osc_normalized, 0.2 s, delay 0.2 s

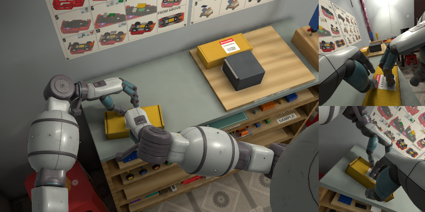R 633 183 856, 23 0 -97, 97 0 23, 42, tips 21 27 153, 29 90 155, 6 89 154. L 729 181 873, -21 -47 -86, -34 86 -39, 22, tips 23 -38 153, 29 -80 155, 6 -81 154. Base. Camera 62 267 1863, 53 -16 -83, -28 -96 0

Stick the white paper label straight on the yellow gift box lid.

[0.061, -0.011, 0.015, -0.028, 0.007, 0.000, 0.27, 0.000, 0.000, 0.000, 0.000, 0.000, 0.000, 0.000, 0.000, 0.000, 0.000, 0.001, -0.004, 0.000, 0.000, 0.000, 0.56, -0.008, 0.013, 0.008, 0.000, 0.000, 0.000, 0.000, 0.000, 0.000, 0.000, 0.000, 0.000]
